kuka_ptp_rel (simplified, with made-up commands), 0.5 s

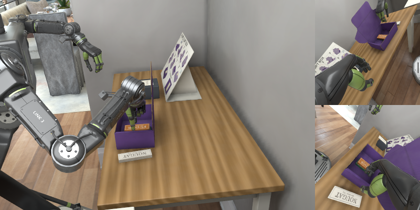R joints 32 42 -28 107 77 -83 -37, 428 -172 122, -1 0 -100, 25 97 0, 39, tips 15 20 125, 24 75 126, 6 72 125, -10 40 66, -21 39 59. L joints 67 93 -71 129 95 -49 -11, 360 294 208, 1 0 -100, -70 71 -1, 26, tips 15 -27 124, 23 -67 125, 7 -68 126, -10 -40 66, -21 -38 59. Torso joints 459. Base. Camera 218 -1157 701, 27 85 -45, 94 -33 -6

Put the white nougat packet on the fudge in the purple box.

R: PTP_REL {A1 -3.23, A2 5.13, A3 4.05, A4 -0.21, A5 6.41, A6 -0.33, A7 -7.53}
R: GRIP(66.3)
R: SET_index({index_x -0.9, index_y 2.4, index_z 0.2})
R: SET_middle({middle_x 0.0, middle_y 6.0, middle_z -0.4})
L: PTP_REL {A1 -0.01, A2 -0.05, A3 0.00, A4 -0.06, A5 0.01, A6 -0.01, A7 -0.02}
L: GRIP(25.3)
